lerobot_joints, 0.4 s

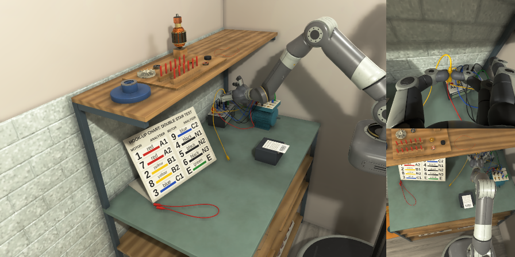R joints 13 46 -1 104 20 -50 98, 835 -206 236, 91 -30 -29, -30 -95 4, 2, tips 0 -15 157, 30 95 176, 0 10 160, -30 102 174. Torso joints 848. Base. Camera 160 1200 910, 47 -73 -49, -86 -51 -6
{"j1.pos": 12.8, "j2.pos": 45.9, "j3.pos": -0.8, "j4.pos": 103.9, "j5.pos": 19.6, "j6.pos": -50.2, "j7.pos": 97.8, "grip.pos": 1, "thumb_x.pos": 0.0, "thumb_y.pos": -15.2, "thumb_z.pos": 157.2, "index_x.pos": 30.3, "index_y.pos": 95.3, "index_z.pos": 176.3, "middle_x.pos": 0.0, "middle_y.pos": 10.4, "middle_z.pos": 159.9, "ring_x.pos": -30.3, "ring_y.pos": 102.2, "ring_z.pos": 173.8, "t1.pos": 848.5, "forward.pos": 0.0, "left.pos": 0.0, "turn_left.pos": 0.0}

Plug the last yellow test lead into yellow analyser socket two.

{"j1.pos": 10.2, "j2.pos": 64.5, "j3.pos": -1.6, "j4.pos": 85.8, "j5.pos": 43.9, "j6.pos": -68.8, "j7.pos": 98.1, "grip.pos": 0, "thumb_x.pos": 0.0, "thumb_y.pos": -0.1, "thumb_z.pos": 147.8, "index_x.pos": 30.3, "index_y.pos": 95.2, "index_z.pos": 176.4, "middle_x.pos": 0.0, "middle_y.pos": -14.9, "middle_z.pos": 142.2, "ring_x.pos": -30.3, "ring_y.pos": 108.7, "ring_z.pos": 169.5, "t1.pos": 848.4, "forward.pos": 0.0, "left.pos": 0.0, "turn_left.pos": 0.0}
